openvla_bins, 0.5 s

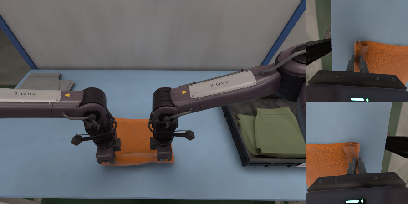R 35 214 589, 1 75 66, 5 66 -75, 7. L -157 220 583, 0 75 67, -5 -66 75, 13. Base. Head 0 49. Camera 646, 0 -66 -75

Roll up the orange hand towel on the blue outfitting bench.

127 116 141 87 130 127 17 127 116 142 87 130 126 27 128 128 128 128 128
